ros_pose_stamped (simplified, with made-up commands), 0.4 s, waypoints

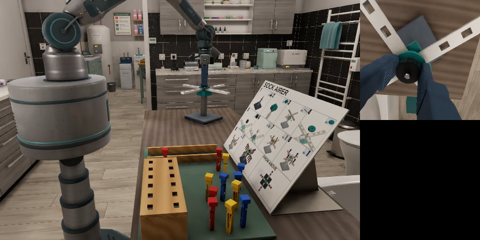R 687 37 194, 0 0 -100, 55 84 0, 35. Base. Camera -20 -1060 413, 43 85 -31, 89 -46 -1
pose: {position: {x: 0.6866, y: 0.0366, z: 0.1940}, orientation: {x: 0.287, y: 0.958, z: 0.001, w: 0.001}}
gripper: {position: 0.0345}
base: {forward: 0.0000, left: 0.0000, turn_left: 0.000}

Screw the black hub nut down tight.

pose: {position: {x: 0.6945, y: 0.0256, z: 0.1935}, orientation: {x: 0.635, y: 0.772, z: 0.000, w: 0.005}}
gripper: {position: 0.0253}
base: {forward: 0.0009, left: 0.0004, turn_left: 0.000}
